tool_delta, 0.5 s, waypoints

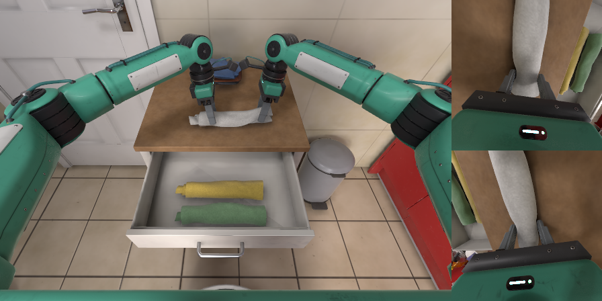R 116 484 560, -18 97 -17, 0 17 98, 45. L -42 480 546, 18 97 -16, 0 -16 -99, 49. Base. Head 0 50. Camera 1307, 0 77 64, 100 0 0

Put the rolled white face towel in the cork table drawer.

R500500504500500500470 L500499503500500500468 B500500500
